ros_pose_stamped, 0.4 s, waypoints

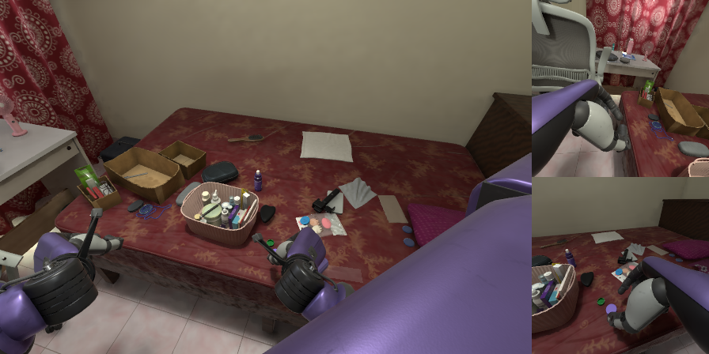R 551 -347 92, 56 12 -82, 21 -98 0, 38, tips 26 37 217, 27 127 220, 11 76 130, -17 70 116, -37 68 105. L 773 156 227, 58 -41 -70, -58 -81 0, 3, tips 29 -61 196, 31 -104 198, 11 -76 129, -17 -71 115, -37 -68 104. Camera 141 -42 859, 66 -38 -65, -49 -87 1
right_pose: {position: {x: 0.5514, y: -0.3470, z: 0.0920}, orientation: {x: -0.949, y: -0.100, z: -0.299, w: 0.032}}
right_gripper: {position: 0.0382}
right_thumb: {thumb_x: 0.0264, thumb_y: 0.0372, thumb_z: 0.2174}
right_index: {index_x: 0.0267, index_y: 0.1270, index_z: 0.2197}
right_middle: {middle_x: 0.0108, middle_y: 0.0761, middle_z: 0.1300}
right_ring: {ring_x: -0.0172, ring_y: 0.0705, ring_z: 0.1157}
right_little: {little_x: -0.0373, little_y: 0.0683, little_z: 0.1045}
left_pose: {position: {x: 0.7726, y: 0.1560, z: 0.2266}, orientation: {x: 0.879, y: -0.282, z: 0.367, w: 0.116}}
left_gripper: {position: 0.0029}
left_thumb: {thumb_x: 0.0290, thumb_y: -0.0607, thumb_z: 0.1957}
left_index: {index_x: 0.0307, index_y: -0.1038, index_z: 0.1980}
left_middle: {middle_x: 0.0113, middle_y: -0.0758, middle_z: 0.1293}
left_ring: {ring_x: -0.0174, ring_y: -0.0706, ring_z: 0.1154}
left_little: {little_x: -0.0371, little_y: -0.0682, little_z: 0.1041}

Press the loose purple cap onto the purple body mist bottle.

right_pose: {position: {x: 0.5753, y: -0.3392, z: 0.0355}, orientation: {x: -0.949, y: -0.099, z: -0.299, w: 0.031}}
right_gripper: {position: 0.0282}
right_thumb: {thumb_x: 0.0266, thumb_y: 0.0426, thumb_z: 0.2174}
right_index: {index_x: 0.0268, index_y: 0.1215, index_z: 0.2198}
right_middle: {middle_x: 0.0109, middle_y: 0.0759, middle_z: 0.1305}
right_ring: {ring_x: -0.0182, ring_y: 0.0705, ring_z: 0.1157}
right_little: {little_x: -0.0363, little_y: 0.0683, little_z: 0.1045}
left_pose: {position: {x: 0.7728, y: 0.1560, z: 0.2262}, orientation: {x: 0.879, y: -0.282, z: 0.367, w: 0.116}}
left_thumb: {thumb_x: 0.0290, thumb_y: -0.0608, thumb_z: 0.1956}
left_index: {index_x: 0.0312, index_y: -0.1025, index_z: 0.1977}
left_middle: {middle_x: 0.0111, middle_y: -0.0761, middle_z: 0.1297}
left_ring: {ring_x: -0.0175, ring_y: -0.0706, ring_z: 0.1156}
left_little: {little_x: -0.0365, little_y: -0.0683, little_z: 0.1040}
